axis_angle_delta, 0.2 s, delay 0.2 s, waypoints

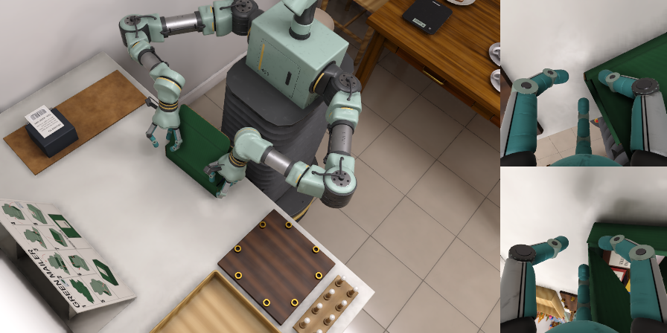R 491 -122 96, 25 15 -96, -86 49 -14, 47, tips 0 -32 147, 27 16 147, -27 16 147. L 475 117 97, 27 -14 -95, 11 -98 17, 47, tips 0 32 147, 27 -16 147, -27 -16 146. Base. Camera 1044 561 1489, -43 -26 -86, -68 73 11

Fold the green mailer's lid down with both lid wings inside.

right position: -0.5 0.5 -0.2; rotation: -0.18 -0.97 -0.13 10.2; gripper: 4.7; thumb: 0.0 0.0 0.0; index: 0.0 0.0 0.0; middle: 0.0 0.0 0.0
left position: -0.4 -0.5 -0.3; rotation: 0.38 -0.92 0.09 10.5; thumb: 0.0 0.0 -0.1; index: 0.0 0.0 -0.1; middle: 0.0 0.0 0.0
base: 0.0 -0.1 0.0
